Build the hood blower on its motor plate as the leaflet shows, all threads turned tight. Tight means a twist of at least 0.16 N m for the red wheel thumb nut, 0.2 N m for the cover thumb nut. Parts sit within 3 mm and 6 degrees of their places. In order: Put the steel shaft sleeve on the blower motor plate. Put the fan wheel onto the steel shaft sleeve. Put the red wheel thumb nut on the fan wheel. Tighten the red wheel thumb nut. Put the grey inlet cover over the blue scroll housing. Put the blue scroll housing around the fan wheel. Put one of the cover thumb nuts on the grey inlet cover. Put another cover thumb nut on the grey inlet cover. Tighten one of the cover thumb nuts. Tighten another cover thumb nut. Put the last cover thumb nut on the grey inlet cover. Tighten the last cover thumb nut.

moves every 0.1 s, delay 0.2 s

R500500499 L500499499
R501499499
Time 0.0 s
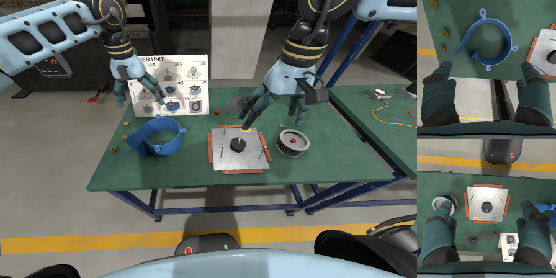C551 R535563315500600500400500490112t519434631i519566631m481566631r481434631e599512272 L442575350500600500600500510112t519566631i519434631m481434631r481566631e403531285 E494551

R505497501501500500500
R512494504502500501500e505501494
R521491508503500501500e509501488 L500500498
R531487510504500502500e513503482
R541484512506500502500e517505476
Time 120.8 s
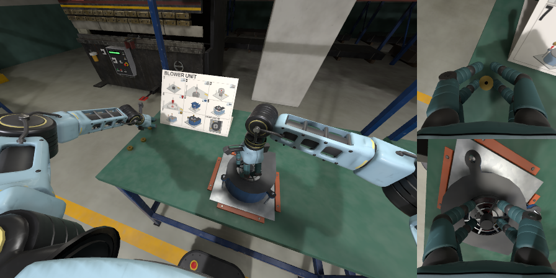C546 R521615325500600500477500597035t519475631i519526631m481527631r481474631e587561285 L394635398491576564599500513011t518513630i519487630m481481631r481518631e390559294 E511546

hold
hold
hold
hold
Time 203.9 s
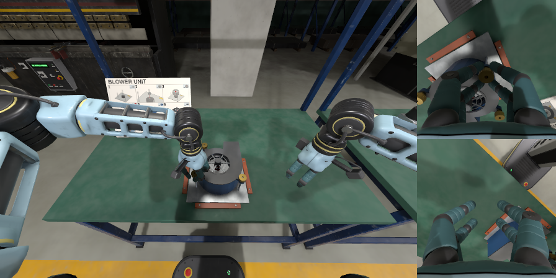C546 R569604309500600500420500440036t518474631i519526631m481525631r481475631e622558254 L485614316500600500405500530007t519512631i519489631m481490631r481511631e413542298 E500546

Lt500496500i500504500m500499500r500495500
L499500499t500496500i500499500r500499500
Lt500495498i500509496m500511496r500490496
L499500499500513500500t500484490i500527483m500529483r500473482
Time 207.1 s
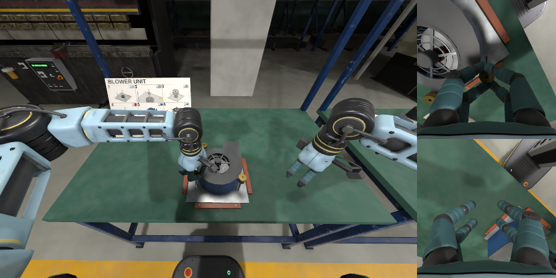C546 R569604308500600500420500440036t518474631i519526631m481525631r481475631e622558254 L485614316500600500420500439000t519502627i519493631m481501627r481509632e411551299 E500546

Li500493501m500485504r500509501
L499500499m500490502r500504500
L499500499m500497501
hold
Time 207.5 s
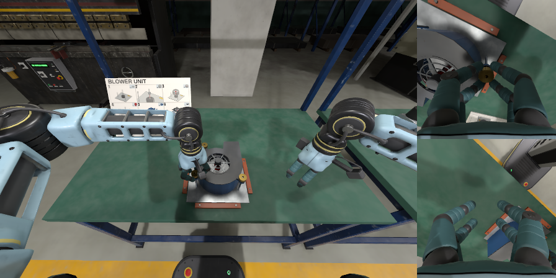C546 R569603308500600500420500440036t518474631i519526631m481525631r481475631e622558254 L485614316500600500407500463012t519514631i519486631m481487631r481514631e411551299 E500546

L499500499500496500500m500502500
L499499499500475500500
L499499499500451500500
L499499499500433500500
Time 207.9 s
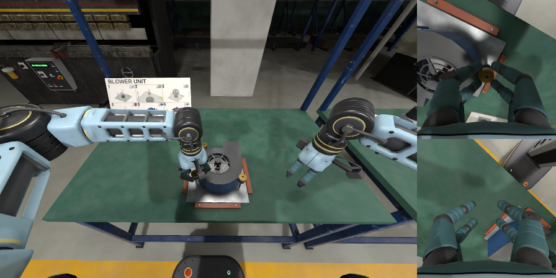C546 R569603309500600500420500440036t518474631i519526631m481525631r481475631e622558254 L485614316500600500407500462014t519515631i519485631m481484631r481515631e411551299 E500546

L499500499500425500500
L499500499500422500500
L499500499500421500500e501495500
L499500499501421500500
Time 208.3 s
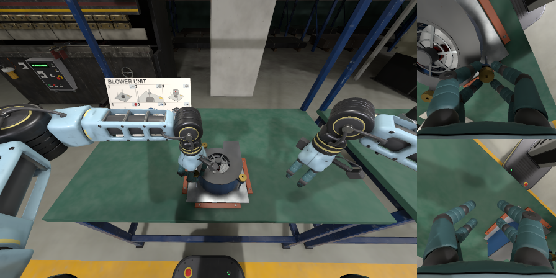C546 R569603309500600500420500440036t518474631i519526631m481525631r481475631e622558254 L485614316499600500447499415014t519515631i519485631m481485631r481515631e411551299 E500546

L499499499501421500500
L499499498501421500500
L499499499500421500500
L499500499500420500500e502495500
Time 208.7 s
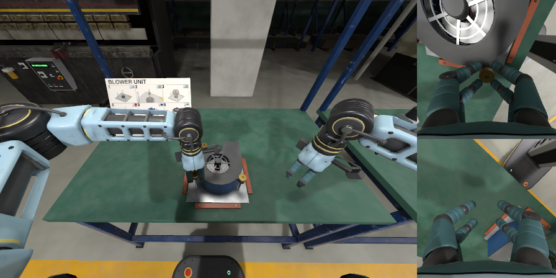C546 R569604309500600500420500440036t518474631i519526631m481525631r481475631e622558254 L485615316500600500532500405014t519515631i519485631m481485631r481515631e411550299 E500546

L499500499500420500500
L499500499500420500500
L499499499500421500500
L499499499501421500500
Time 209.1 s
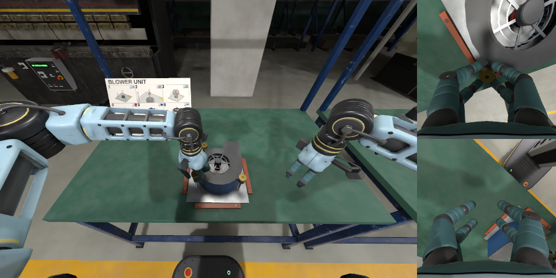C546 R569604308500600500420500440036t518474631i519526631m481525631r481475631e622558254 L485615316500600499597500476014t519515631i519485631m481485631r481515631e411548299 E500546

L499499499501421500500e503495500
L499500499500421500500
L499500499500420500500
L500500499500420500500
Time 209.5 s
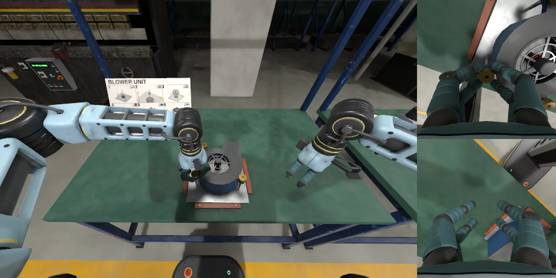C546 R569604309500600500420500440036t518474631i519526631m481525631r481475631e622558254 L485615316500600500586500551014t519515631i519485631m481485631r481515631e411548299 E500546

L500499499500420500500e503493500
L499499499500421500500
L499499499500421500500
L499500499500421500500
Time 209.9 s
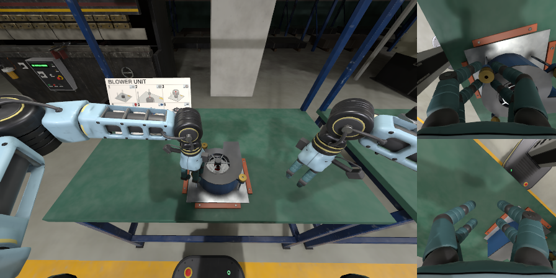C546 R569604309500600500420500440036t518474631i519526631m481525631r481475631e622558254 L485615316500600500515500599014t519515631i519485631m481485631r481515631e412546299 E500546

L499500499500420500500t500496500i500505500m500506500r500496500e502492499
L499500499500420500500
L499499499500424500500t500496500i500505500r500496500
L499499499500445500500t500496500i500505500m500506500r500496500
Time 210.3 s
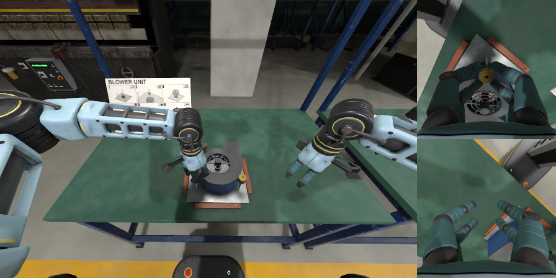C546 R569604309500600500420500440036t518474631i519526631m481525631r481475631e622558254 L485615316500600500433500574014t519515631i519485631m481486631r481515631e412544299 E500546

L499499499500469500500t500496500i500505500m500506500r500496500
Lt500496500i500505500r500496500
Lt500496500i500505499r500496500
Lt500496500r500495500
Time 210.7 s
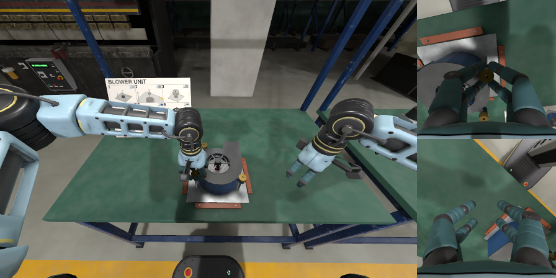C546 R569604309500600500420500440036t518474631i519526631m481525631r481475631e622558254 L485614316499600500401499514001t519509631i519492631m481493632r481509631e413542298 E500546

Lt500494497i500510495m500511495r500491496
Lt500482490i500528483m500529482r500473484
L499500499500513500500t500472481i500541466m500541465r500460467
L499500499500537500500t499472479i500542461m500540460r500461463
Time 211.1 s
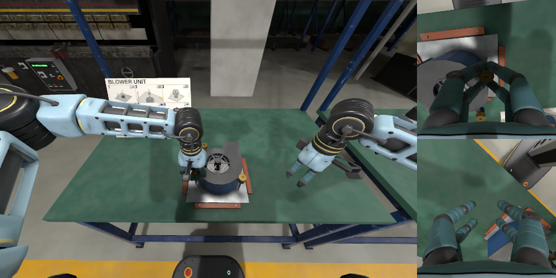C546 R569604309500600500420500440036t518474631i519526631m481525631r481475631e622558254 L485614316499600500401500512000t519506631i519493631m481495632r481506631e413542298 E500546

L499500499500559500500t499474480m500541460
L499500499500572500500m500540461
L499500499500577500500m500542460e499505501
L499499499500579500500t499475482m500540461r500461464
